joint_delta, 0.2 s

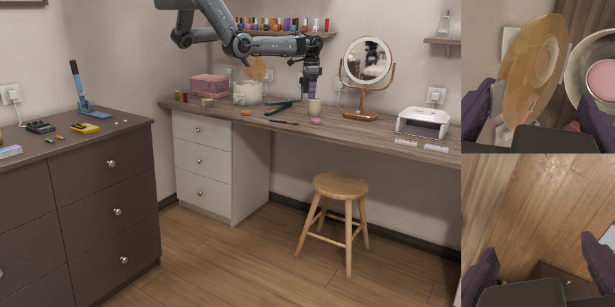R joints 27 -14 -26 62 6 -92 23, 534 16 209, 0 0 -100, 0 -100 0, 94. L joints -19 23 46 96 -27 -52 -42, 335 720 266, 42 53 -74, -46 -58 -68, 94. Torso joints 648. Base. Camera 145 -1602 578, 3 93 -37, 100 -3 0

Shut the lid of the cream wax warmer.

L465456511557480482514500 B500500500
